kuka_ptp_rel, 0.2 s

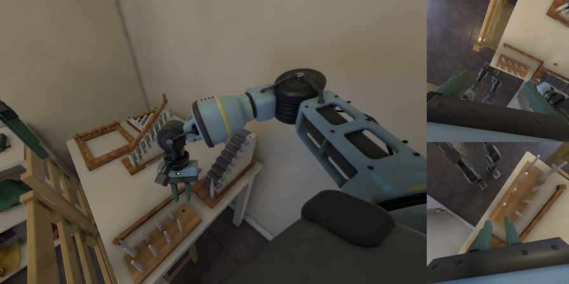R joints 128 25 -113 100 -63 71 91, 438 -79 192, -24 10 -97, 43 90 -1, 26. L joints 144 37 -88 99 -62 106 -86, 440 175 451, 0 0 -100, 47 -88 -1, 110. Torso joints 434. Base. Head -29 38. Camera 174 -42 607, 69 -39 -62, -49 -87 0

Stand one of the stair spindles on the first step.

R: PTP_REL {A1 -1.59, A2 -3.09, A3 -0.71, A4 0.03, A5 -1.36, A6 -2.89, A7 4.25}
L: PTP_REL {A1 0.00, A2 -0.12, A3 -0.01, A4 -0.07, A5 0.00, A6 0.00, A7 0.04}
